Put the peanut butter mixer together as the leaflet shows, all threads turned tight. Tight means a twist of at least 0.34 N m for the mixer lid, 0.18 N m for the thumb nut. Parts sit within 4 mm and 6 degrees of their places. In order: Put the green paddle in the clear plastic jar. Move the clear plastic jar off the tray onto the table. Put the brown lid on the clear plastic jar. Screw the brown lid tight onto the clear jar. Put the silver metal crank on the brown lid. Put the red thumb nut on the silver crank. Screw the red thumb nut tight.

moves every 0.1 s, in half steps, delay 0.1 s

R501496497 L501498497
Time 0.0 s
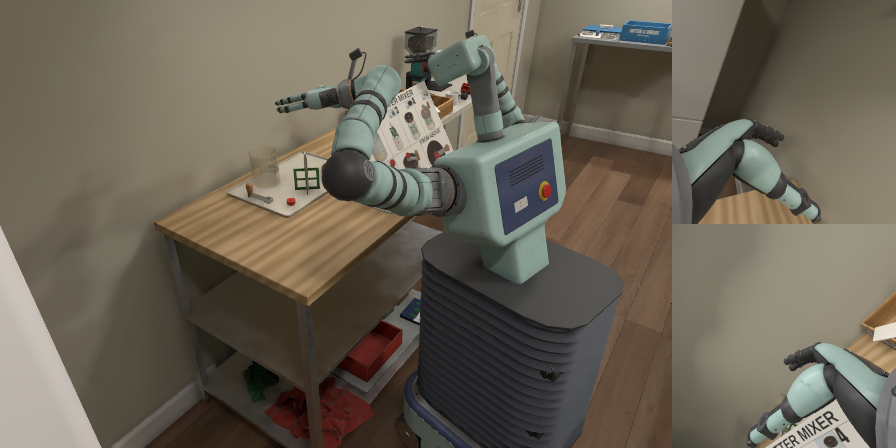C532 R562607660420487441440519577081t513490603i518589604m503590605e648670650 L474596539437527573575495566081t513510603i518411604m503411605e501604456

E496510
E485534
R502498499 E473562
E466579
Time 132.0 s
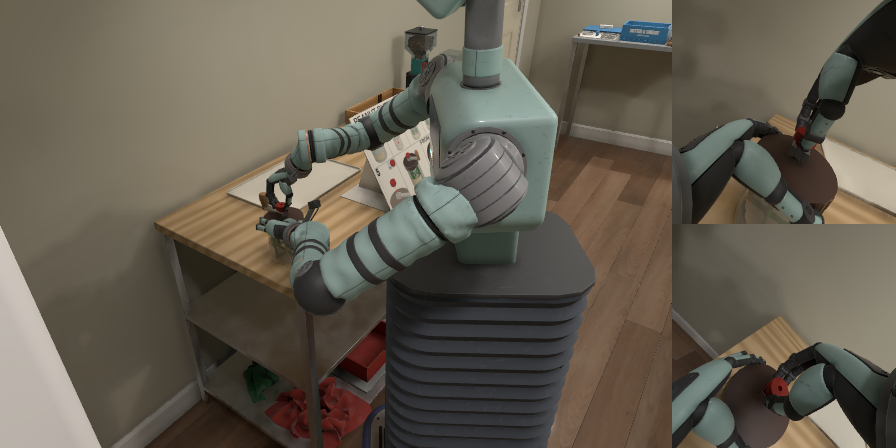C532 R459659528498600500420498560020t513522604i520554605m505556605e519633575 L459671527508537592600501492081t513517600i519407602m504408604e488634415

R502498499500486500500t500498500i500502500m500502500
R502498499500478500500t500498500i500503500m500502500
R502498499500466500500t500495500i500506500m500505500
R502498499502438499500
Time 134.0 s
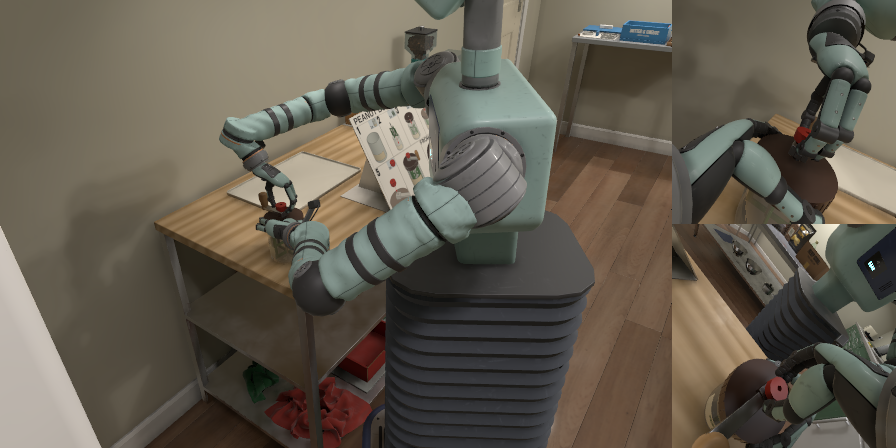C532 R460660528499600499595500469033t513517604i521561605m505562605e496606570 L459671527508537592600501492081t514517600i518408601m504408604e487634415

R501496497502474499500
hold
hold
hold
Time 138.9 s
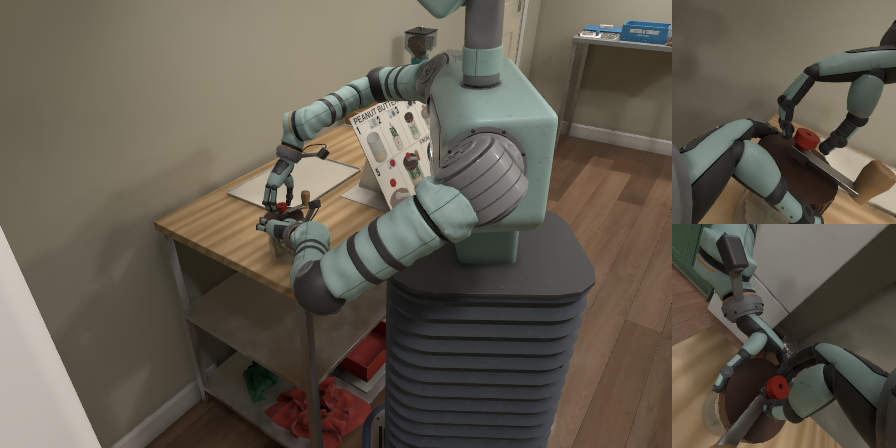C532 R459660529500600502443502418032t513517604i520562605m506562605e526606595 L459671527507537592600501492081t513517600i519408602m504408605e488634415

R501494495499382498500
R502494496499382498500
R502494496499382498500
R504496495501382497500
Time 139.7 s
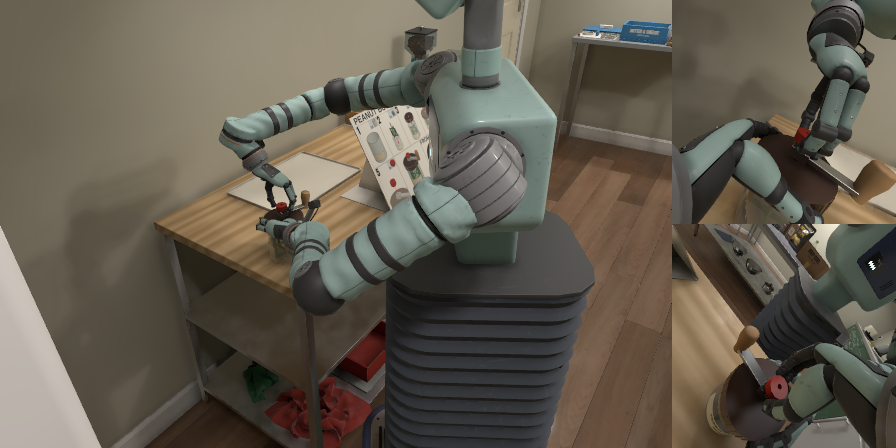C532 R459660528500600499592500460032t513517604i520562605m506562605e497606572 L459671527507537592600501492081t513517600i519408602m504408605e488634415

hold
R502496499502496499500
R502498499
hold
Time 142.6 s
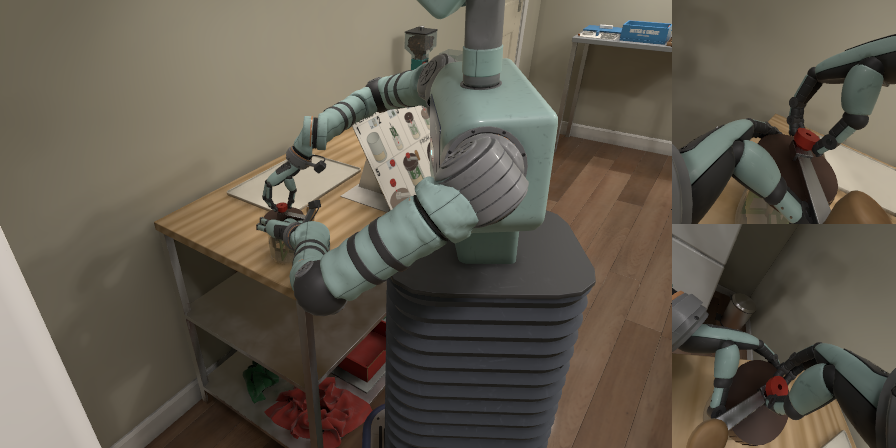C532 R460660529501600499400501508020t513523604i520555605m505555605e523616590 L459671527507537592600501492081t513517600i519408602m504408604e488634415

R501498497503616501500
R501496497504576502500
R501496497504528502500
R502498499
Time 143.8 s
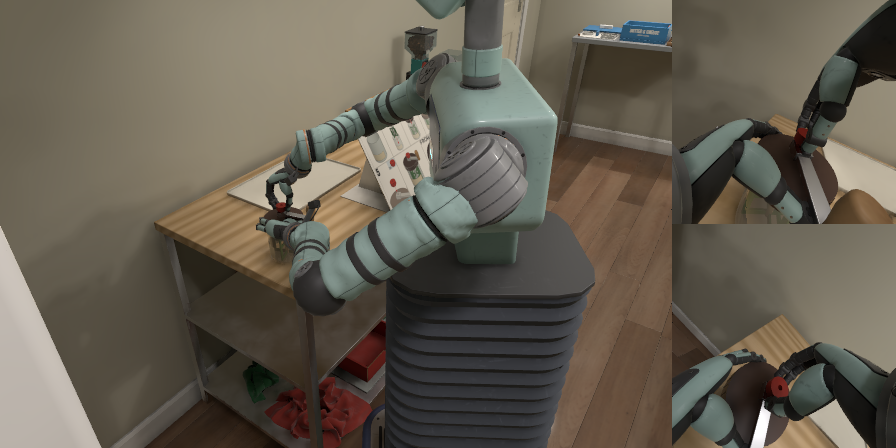C532 R459660528500600500418500558024t512521604i520557605m505557605e515624579 L459671527508537592600501492081t513517600i519408602m504408604e488634415

R502496499500470500500t500496500i500504500m500504500
R502498499500446500500
R502498499500414500500
R502498499500394500500i500502500
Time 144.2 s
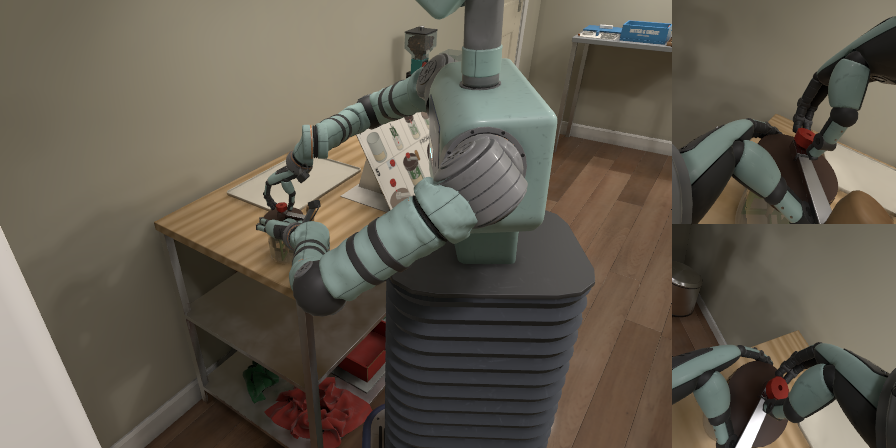C532 R459660528501600500404500527031t512517604i520560605m505561605e520621585 L459671527508537592600501492081t513517600i519408602m504408604e488634415

R502498499500386500500m500501500
R502496499500384500500
R501494497497386499500
R499494498497388499500 Lt501495502m499509501
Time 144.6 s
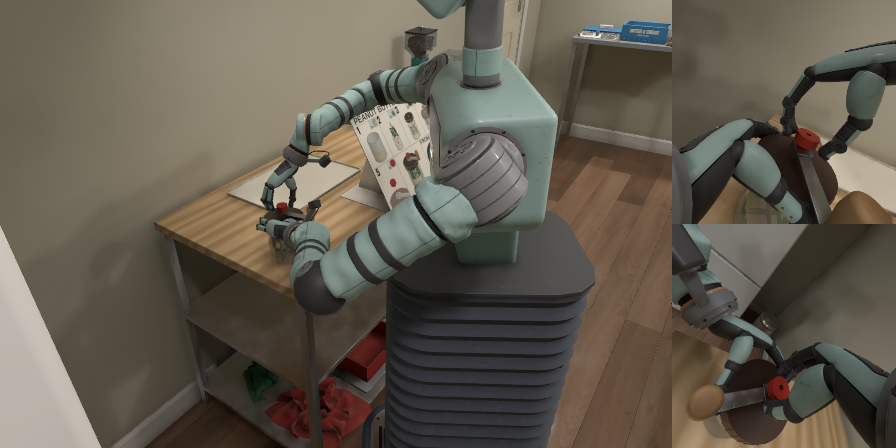C532 R460660528501600502423502437033t512517604i520562605m505562605e527606595 L459671527507537592600501492081t513517600i519408602m504408604e488634415

R497494499497390499500
R499496498497388499500
R501496495497384499500
R501496495499382498500
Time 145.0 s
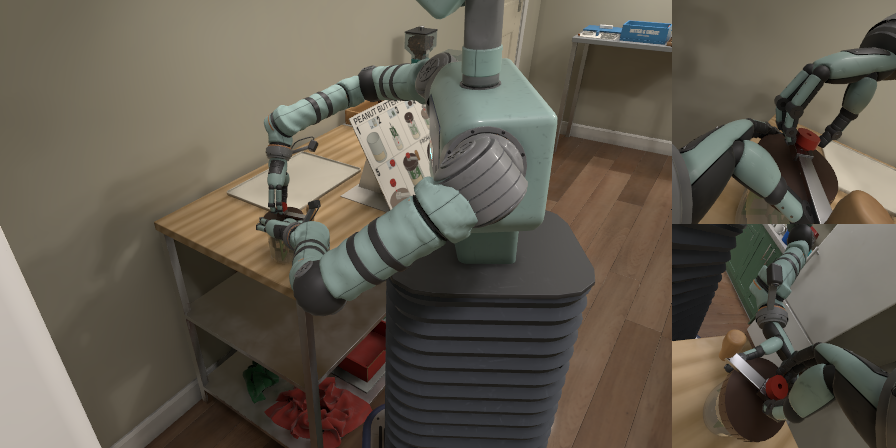C532 R459660529500600500496500400033t512517604i520562605m505562605e518606590 L459671527507537592600501492081t513517600i519408602m504408604e488634415

R502496496502382499500
R502496496502382499500
R502496496502382499500
R502496496502382499500
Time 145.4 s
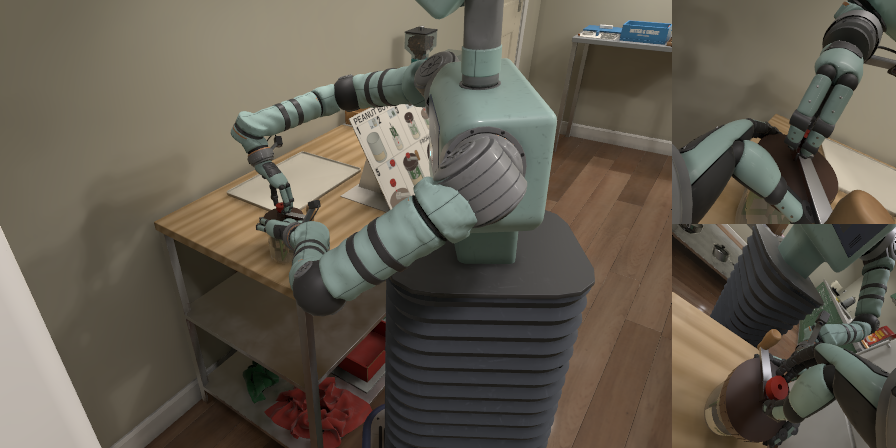C532 R459660528499600500567500426033t512517604i520562605m505562605e505607581 L459671527507537592600501492081t513517600i519408602m504408604e488634415

R503496498502382499500
R502496499502412499500
R502494499503460501500
R502496499
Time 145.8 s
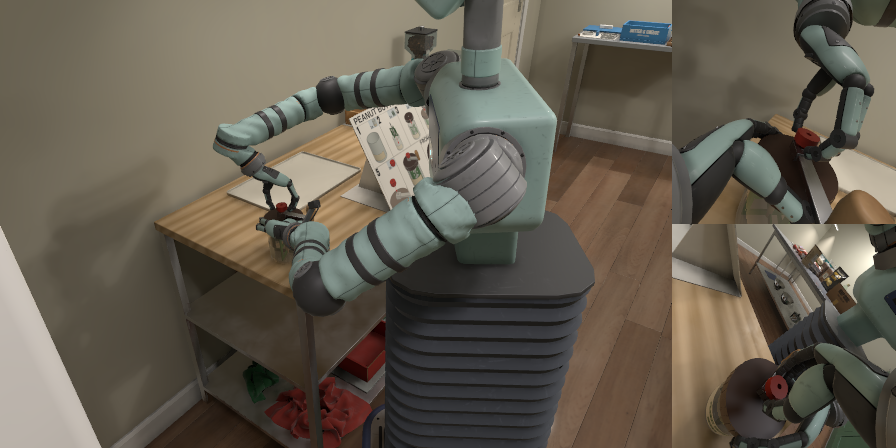C532 R459660528500600499599500488033t512517604i520562605m505562605e494604569 L459671527507537593600501492081t513517600i518408602m504408604e488634415

hold
hold
hold
R502496499t500504500i500497500m500497500
Rt500505500i500495500m500495500
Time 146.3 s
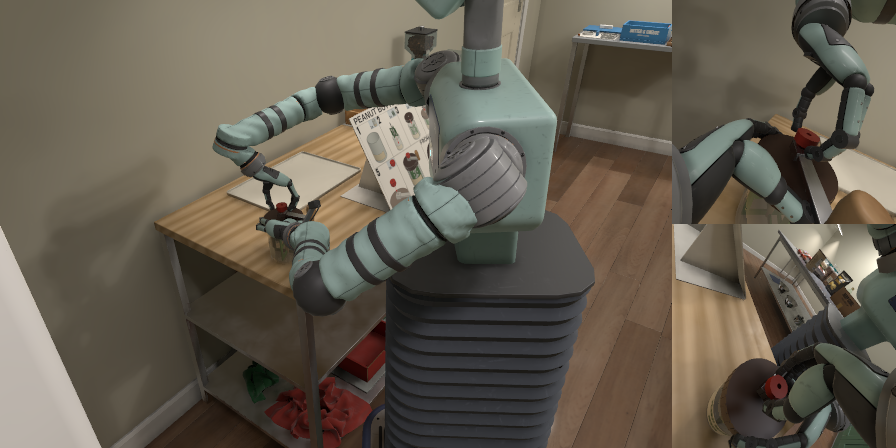C532 R459660528500600500599500490031t512517604i520561605m505561605e494603568 L459671527507537592600501492081t513517600i518408602m504408604e488634415

R503498501500502500500t500505500
R503498501500506500500t500504500i500495500m500495500
R502498499500512500500t500502500i500498500m500498500
R502498499500520500500t501510498i500495499m500496499
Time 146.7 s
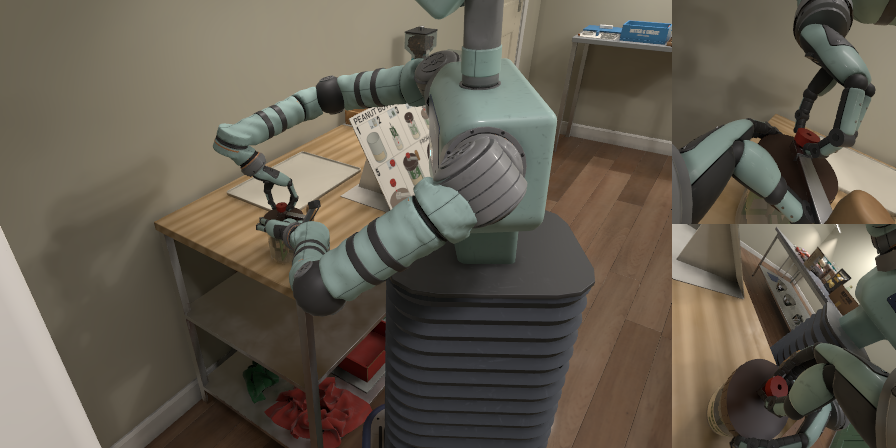C532 R459660528500600500599500485023t512521605i520557606m505556605e494604569 L459671527507537592600501492081t513517600i518408602m504408604e488634415

R502498499500526500500t502519494i499491497m500492497
R500498500500534500500t503523491i498489496m499490495
R502498499500558500500t503520493m499491496
R503498498500584500500t504520493i498488497m499489496 Lt499494501m500509501
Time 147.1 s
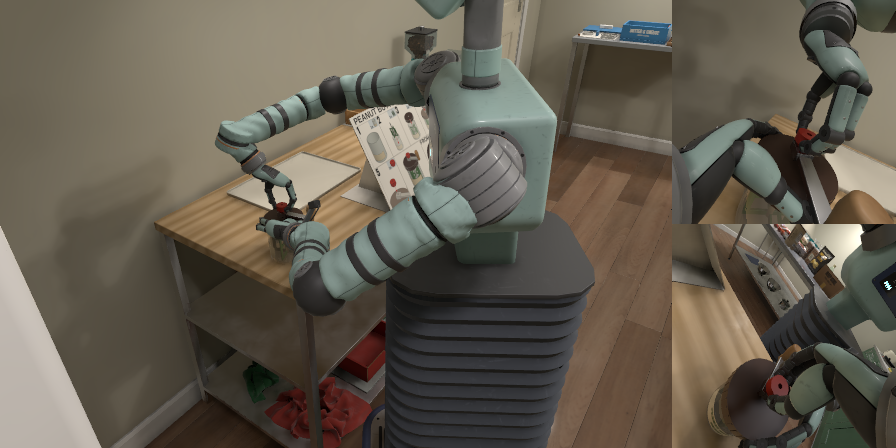C532 R459660529500600500590500456019t511524604i520556605m505555604e498605573 L459671527508537593600501492081t513517600i518408602m504408604e488634415

R502496499500602500500t504521492i499487496
R502498499500612500500
R502498499501616502500t504520493i498488496m500491496
R502496499499618503500t504519494i498489497m501492497
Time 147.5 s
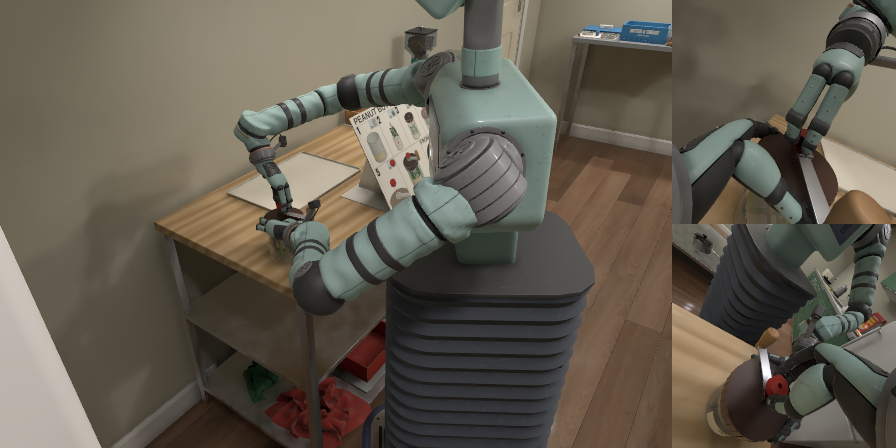C532 R459660529500600501540501408018t512524604i521556605m504554605e507607582 L459671527508537592600501492081t512517599i518408602m504409604e488634415

R502496499499618503500t504518494m501493497
R502498499498616501500t503517495i498490498
R502498499498612501500t503515496m500494498e548484529
R503498498498608501500t502514496i498491498
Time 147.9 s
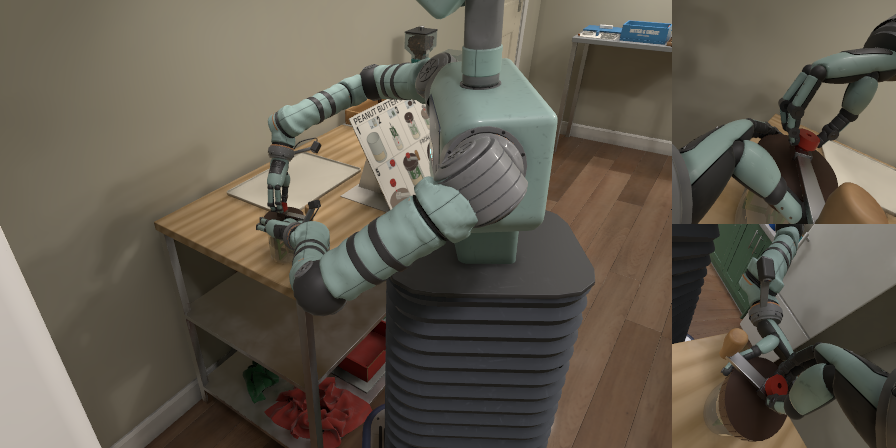C532 R459660529501600501445502416019t513524604i520556606m506554605e525603595 L459671527508537592600501492081t512517599i518408602m504409604e488634415

R502498496501606502500t502513496m500495498
R501498497501610502500t502512497i499493498m500496499
R501498497499614503500
R501498497499618503500
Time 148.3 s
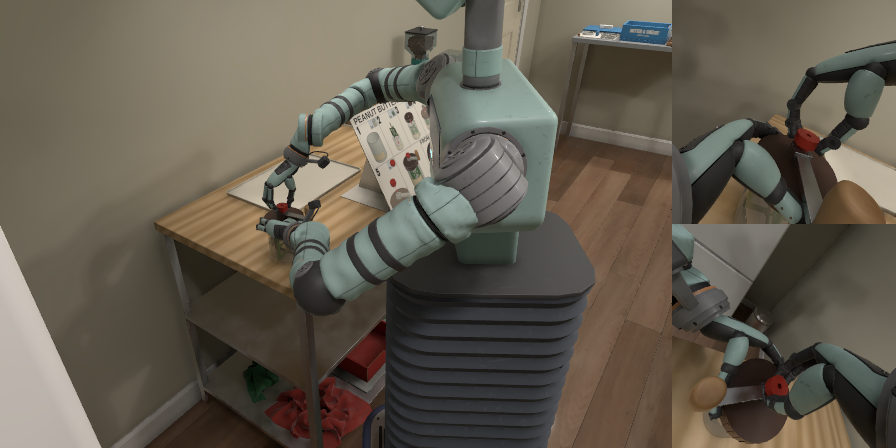C532 R460660529501600500401501483019t512523604i520556605m506555605e525610593 L459671527508537592600501492081t512517599i518408602m504409604e487634415

R501498497501620502500
R501498497503616501500
R498496497504580502500
R498496497505534501500 Lt501494502
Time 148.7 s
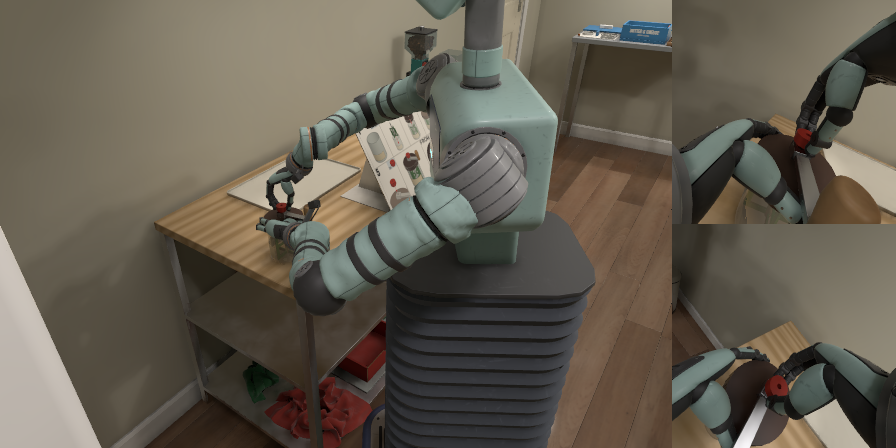C532 R459660529499600499418500558020t512523604i520555605m506554605e515622581 L459671527508537593600501492081t513517599i518408602m504409604e487634415

hold
R503498501502500499500t504512497i499494498
R502498499
hold
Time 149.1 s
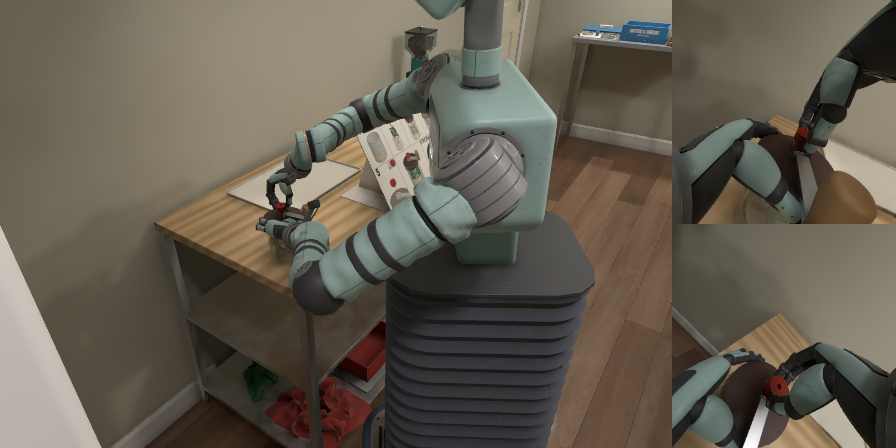C532 R459660529499600500421500561020t512523604i520555605m506554605e514622580 L459671527507537592600501492081t514517599i518408602m504409604e487634415

Rt504511498i499495499m499497499
R501498497502498499500t502505499i499498499m500499499
Rt499500500i500501500m501500500
R502498499502492499500t500499500m501501500
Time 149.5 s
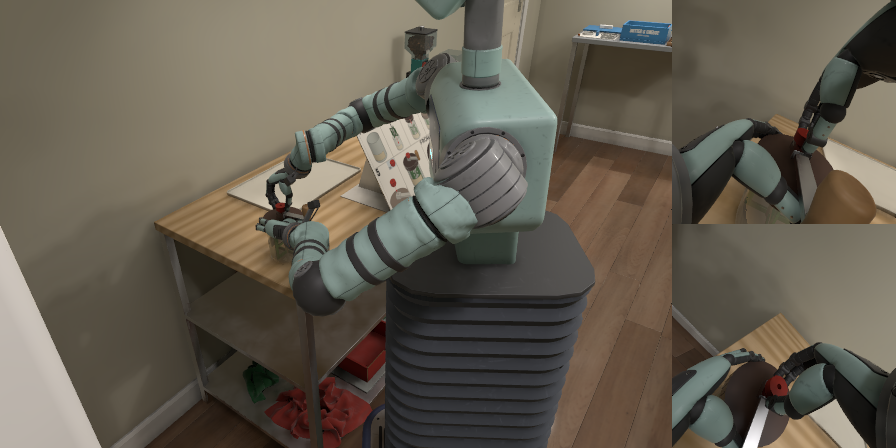C532 R459660529499600500421500561021t512522605i520556605m506555605e514622580 L459671527507537592600501492081t514517599i518408602m504409604e487634415

R502498499502486499500t500499500i500502500m500502500
R502498499502480499500t500498500i500503500m500503500
R502498499500472500500t500497500i500504500m500504500
R503498498499446498500t501496500i500504500m500505500
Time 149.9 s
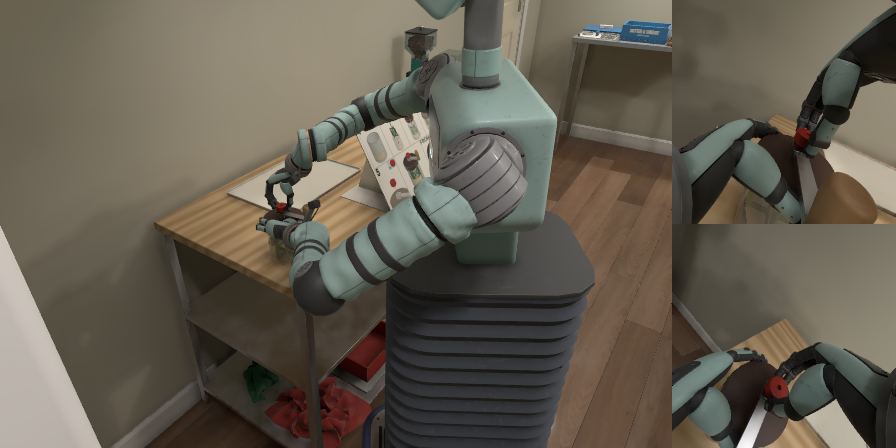C532 R459660529500600500414500551026t511519605i520559605m506557605e515621582 L459671527507537592600501492081t513517599i518408602m504409604e487634415

R503498498499416498500
R502496499500396500500t501499500
R502496499500386500500
R502496499500384500500
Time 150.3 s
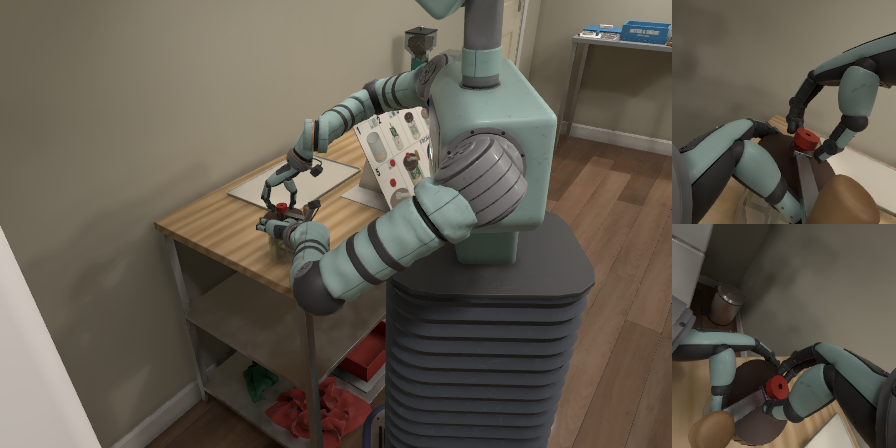C532 R460660529501600501401501488032t512517605i520562605m506561605e524614591 L459671527507537592600501492081t513517599i518408602m504409604e488634415

R501496497497386499500
R499496498497388499500
R497494499497390499500
R499494498497388499500
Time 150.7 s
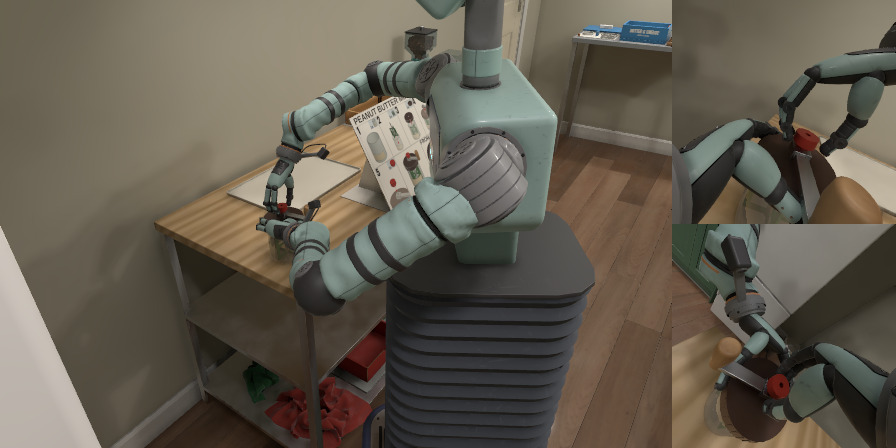C532 R459660529500600502453502412032t512517605i520562605m506561605e524602595 L459671527507537592600501492081t513517599i518408602m504409604e488634415

R500494496497384499500
R501496495499382498500
R501496495499382498500
R502494496499382498500
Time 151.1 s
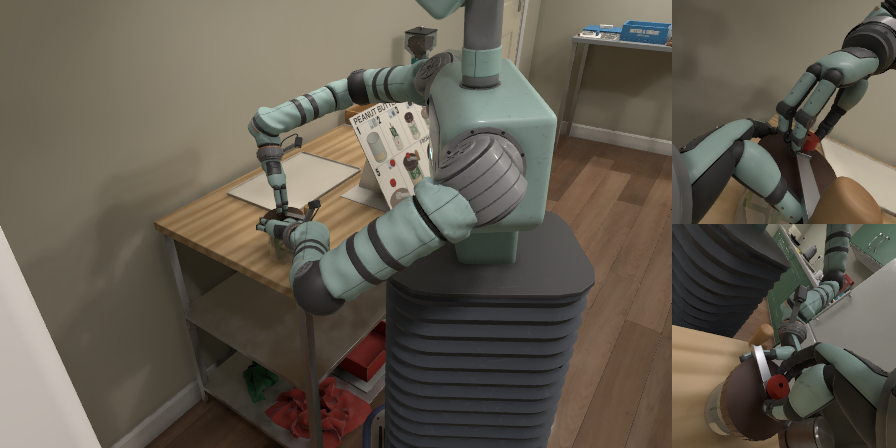C532 R459660529500600500527500404032t512517605i520562605m506561605e514605588 L459671527507537592600501492081t513517599i518408602m504409604e487634415

R502494496502382499500
R502496496503382501500
R503496498503380501500
R502496499502408499500
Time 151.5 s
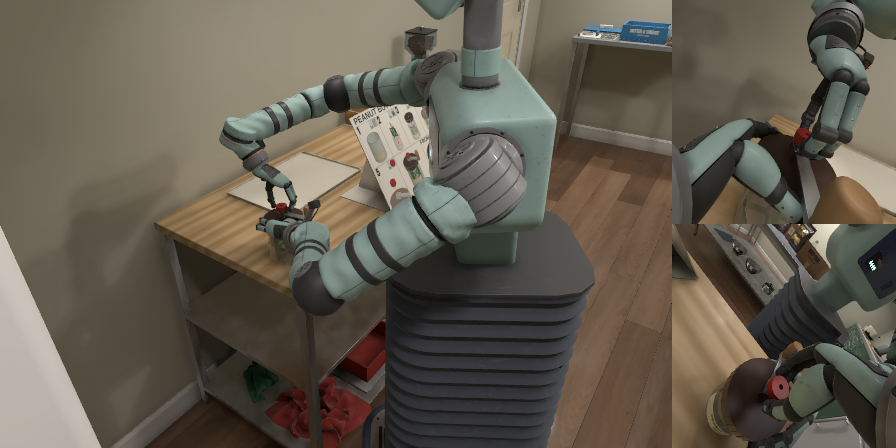C532 R459660529499600499592500460032t512517605i520562605m506562605e499605574 L459671527507537592600501492081t513517599i518408602m504409604e487634415

R501496497503456498500
R502496499503488501500 Lt499495502
hold
hold
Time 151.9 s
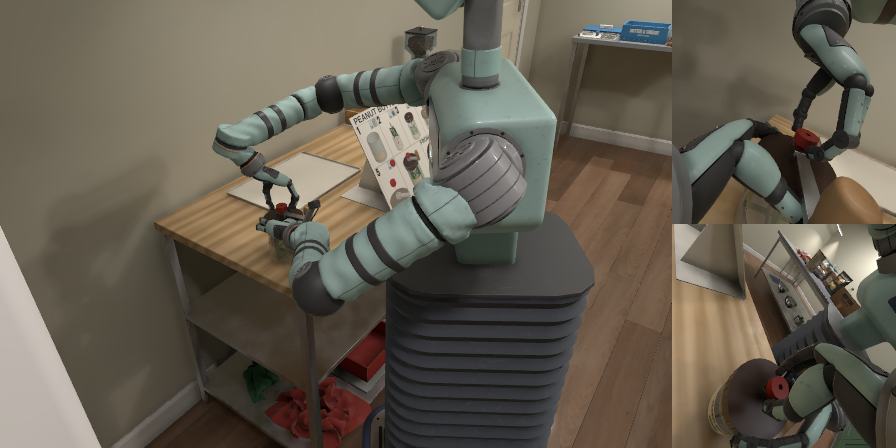C532 R459660529500600500599500490032t512517605i520562605m506561605e494603568 L459671527507537592600501492081t513517599i518408602m504409604e487634415

hold
Rt500502500
R502498496t500506500i500495500m500495500
R503498498
R503496498500502500500t500505500i500495500m500495500
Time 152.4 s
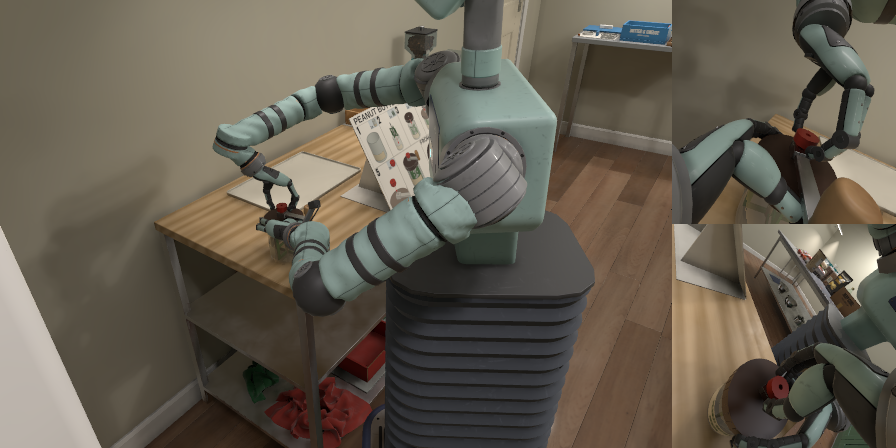C532 R459660528500600500599500490027t512520605i520559605m506559605e494603568 L459671527507537592600501492081t513517599i518408602m504409604e487634415

R502496499500506500500t500502500m500498500
R502498499500512500500t501511497i499496499m499495498
R502498499500520500500t502522492i499491497m499490496
R502498499500526500500t503527489i498488496m499488495
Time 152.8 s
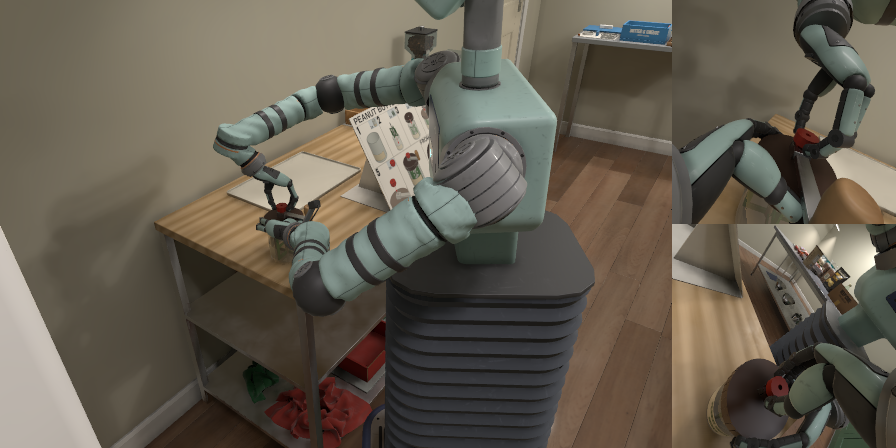C532 R460660528500600500599500485022t512522605i520557605m506557605e494603569 L459671527508537592600501492081t513517599i518408602m504409604e487634415

R502498499500534500500t503523491i498489497
R503498498500558500500i498489497m499487495
R502498499500584500500t503522492
R502498499500602500500t502521493m500488496
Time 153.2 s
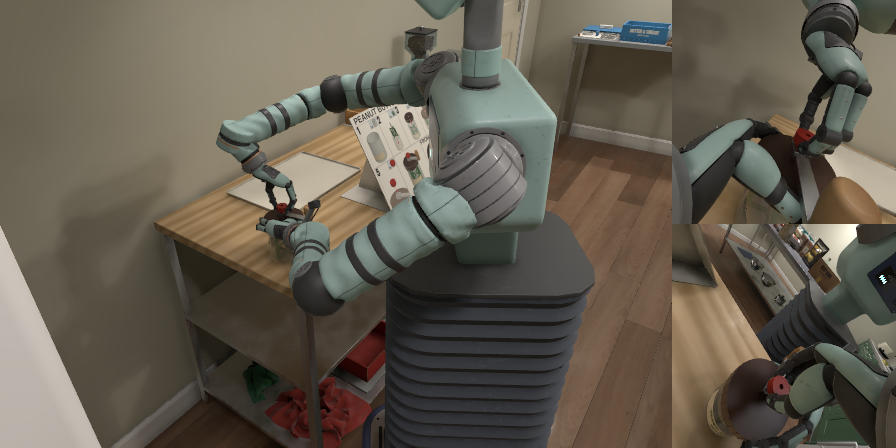C532 R460660528500600500586500448019t513525604i520556605m505556605e500605576 L459671527508537592600501492081t512517599i518408602m504409604e487634415

R502498499500612500500t502519493i499490497m500489496
R502498499499616503500t501518494i499491498m500490497
R500498500499616503500t501517495i499492498m500491497
R500498500498616501500t501516495i499493498
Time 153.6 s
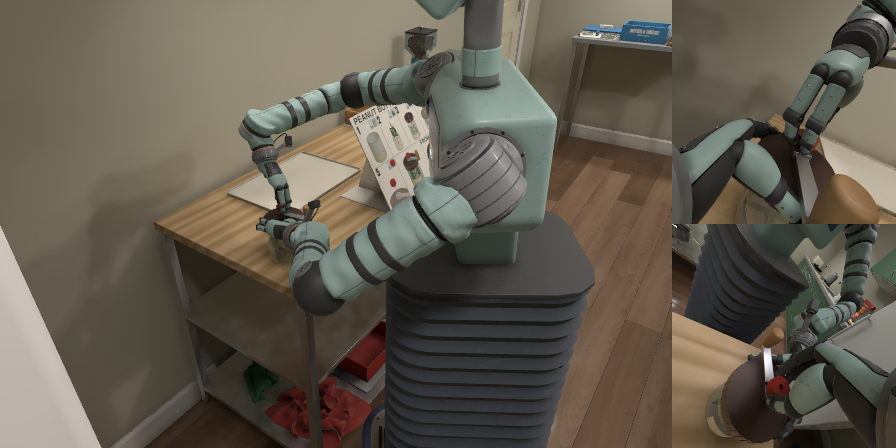C532 R460660529500600501518501402019t513524604i520556605m505556605e516606589 L459671527508537592600501492081t513517600i518408602m504409604e487634415

R502498499500616500500t501515496m500492497
R502498499501612502500t501514496i499494498
R502500496499608503500
R502500496498606501500
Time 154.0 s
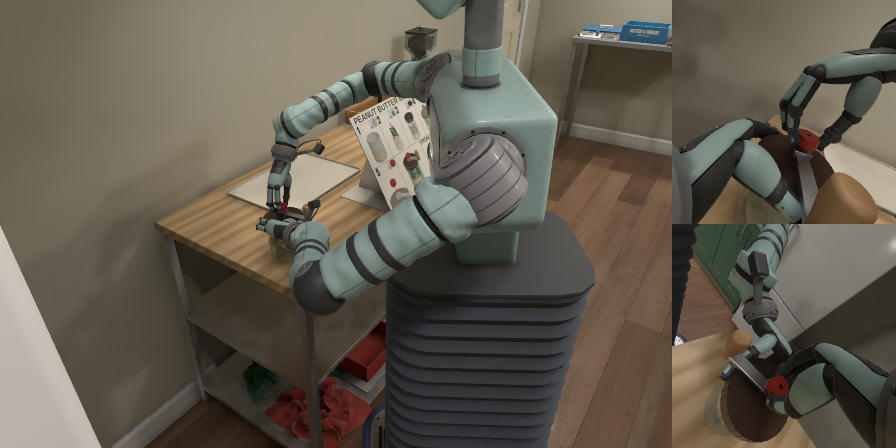C532 R460660529501600502445502416020t513524604i520556605m505556605e524601595 L459671527508537592600501492081t513517600i518408602m504409604e487634415

R501498497498610501500t501515495i499493498e504548488
R499498498501614502500
R500498500501618502500t501516495m500491497
R500498500501620502500t501518494i499492498
